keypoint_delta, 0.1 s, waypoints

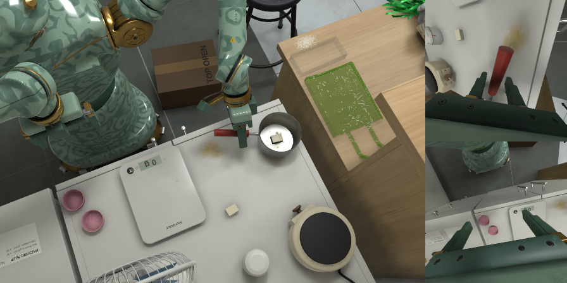R -309 792 290, 0 100 0, 92 0 39, 110. L 79 944 334, 14 87 -48, -14 50 86, 40. Camera 997, 0 95 32, 100 -1 0

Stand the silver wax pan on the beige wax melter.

R500500500500501500500500499 L500500500499502504500498496
